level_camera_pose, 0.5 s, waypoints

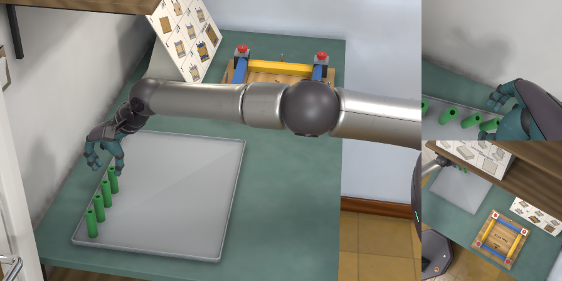R -232 841 1109, 0 100 0, -89 0 46, 40, tips 15 19 125, 24 74 126, 6 74 125, -10 41 66, -21 39 60. Base. Camera 1755, 0 57 82, 100 0 0
R442710527500600500411500546040t500500500i500500500m500500500r500500500l500500500 B500500500

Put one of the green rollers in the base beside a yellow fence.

R440714526500600500410500543040i500501499m500501501r500500499
